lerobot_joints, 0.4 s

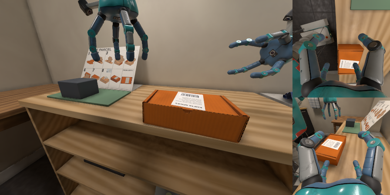R joints 109 70 -134 81 -150 -75 11, 505 -252 173, -3 98 -21, 71 -12 -69, 105, tips 0 -59 123, 59 0 123, 0 59 123, -59 0 123. L joints 122 48 -95 102 -62 76 105, 429 89 179, 4 -1 -100, 85 53 3, 105, tips 0 60 124, 59 0 124, 0 -59 124, -59 0 123. Torso joints 331. Base. Camera 171 8 162, 94 8 -33, 9 -100 0
{"right_j1.pos": 108.8, "right_j2.pos": 70.3, "right_j3.pos": -133.9, "right_j4.pos": 81.5, "right_j5.pos": -149.6, "right_j6.pos": -75.1, "right_j7.pos": 11.5, "right_grip.pos": 83, "right_thumb_x.pos": 0.0, "right_thumb_y.pos": -59.3, "right_thumb_z.pos": 123.1, "right_index_x.pos": 59.0, "right_index_y.pos": 0.0, "right_index_z.pos": 122.9, "right_middle_x.pos": 0.0, "right_middle_y.pos": 59.1, "right_middle_z.pos": 123.1, "right_ring_x.pos": -59.1, "right_ring_y.pos": 0.0, "right_ring_z.pos": 123.2, "left_j1.pos": 122.5, "left_j2.pos": 47.6, "left_j3.pos": -95.0, "left_j4.pos": 102.2, "left_j5.pos": -61.6, "left_j6.pos": 76.4, "left_j7.pos": 104.9, "left_grip.pos": 83, "left_thumb_x.pos": 0.0, "left_thumb_y.pos": 59.7, "left_thumb_z.pos": 123.5, "left_index_x.pos": 59.0, "left_index_y.pos": 0.0, "left_index_z.pos": 123.5, "left_middle_x.pos": 0.0, "left_middle_y.pos": -58.8, "left_middle_z.pos": 123.5, "left_ring_x.pos": -59.0, "left_ring_y.pos": 0.0, "left_ring_z.pos": 123.2, "t1.pos": 330.7, "forward.pos": 0.0, "left.pos": 0.0, "turn_left.pos": 0.0}

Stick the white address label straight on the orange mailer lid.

{"done": true}
